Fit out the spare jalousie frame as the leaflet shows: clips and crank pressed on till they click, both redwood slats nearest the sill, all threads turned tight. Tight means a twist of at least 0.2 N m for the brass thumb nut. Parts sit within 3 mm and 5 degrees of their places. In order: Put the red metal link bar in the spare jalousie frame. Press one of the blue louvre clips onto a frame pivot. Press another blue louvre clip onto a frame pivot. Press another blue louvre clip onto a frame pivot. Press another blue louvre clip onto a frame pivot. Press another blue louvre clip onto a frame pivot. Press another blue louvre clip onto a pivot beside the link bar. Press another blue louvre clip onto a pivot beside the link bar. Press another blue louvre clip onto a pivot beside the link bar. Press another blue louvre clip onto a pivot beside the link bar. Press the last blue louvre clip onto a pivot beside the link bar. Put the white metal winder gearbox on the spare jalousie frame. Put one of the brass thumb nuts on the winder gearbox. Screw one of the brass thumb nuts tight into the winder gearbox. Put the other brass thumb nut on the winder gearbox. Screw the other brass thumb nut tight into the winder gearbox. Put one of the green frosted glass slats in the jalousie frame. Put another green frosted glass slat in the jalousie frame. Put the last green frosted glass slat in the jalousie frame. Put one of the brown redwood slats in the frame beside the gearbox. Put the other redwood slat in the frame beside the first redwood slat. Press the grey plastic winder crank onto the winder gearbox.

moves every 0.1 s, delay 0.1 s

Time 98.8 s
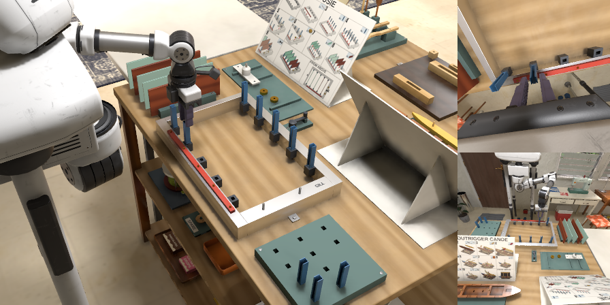C541 R467719537500600500551500414024e380653519

R515463474e510494504
R525479458500500500503e519502512
R531496449e527498515
R533505445e535493516
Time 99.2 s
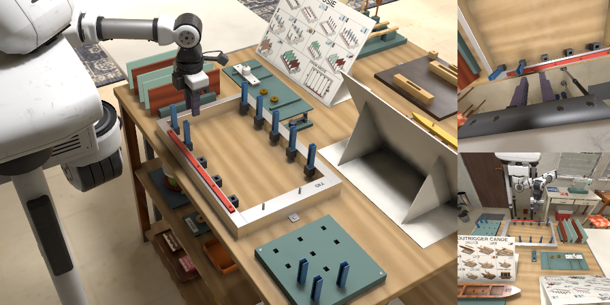C541 R475705525500600501551500414024e384648519

R533509444e542505521
R533509445e548507521
R533509445e553499516
R533509444499500500503e560500514
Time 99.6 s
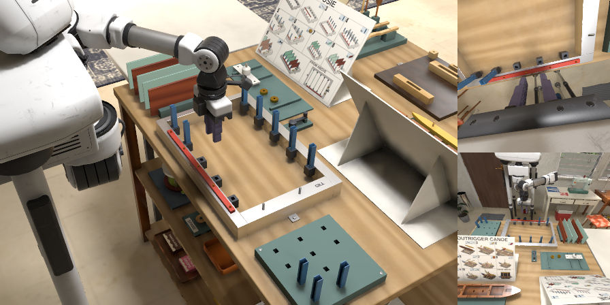C541 R489709502500600501551501414027e401648527

R533509444e566509513
R533509444e569504506
R532509444e570495496
R533509444e570494490
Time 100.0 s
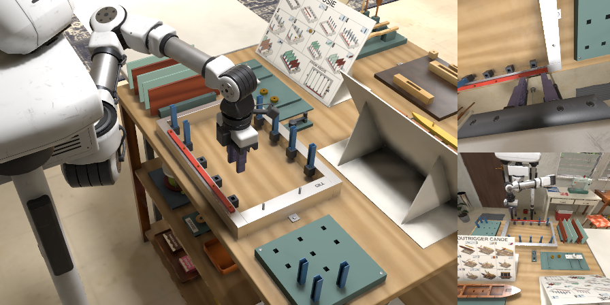C541 R504713478499600500551500414030e429649532

R533509445e573510488
R533509445500500499504e572514483
R533509445e568507474
R533509445500500499505e563501467
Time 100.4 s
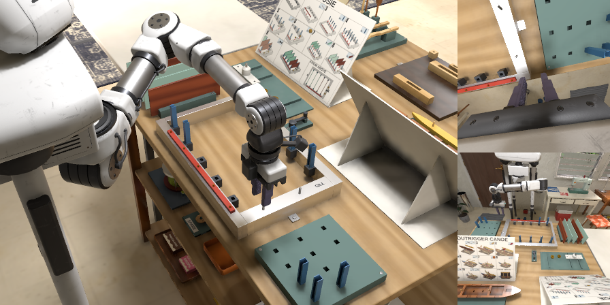C541 R518717455500600500551501414030e460650527

R533508445
R533508445499500500506
R532508447
R527513455
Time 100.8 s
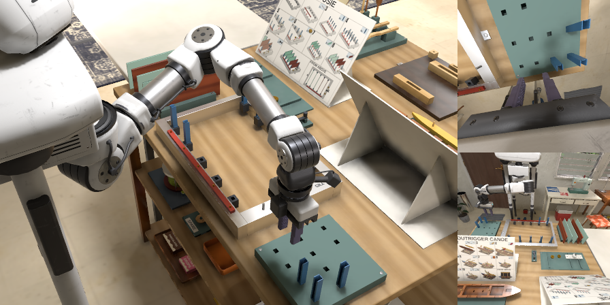C541 R533720432499600500551501414036e486651511

R516523474500500499500
R507530490
R502529499
R500522500
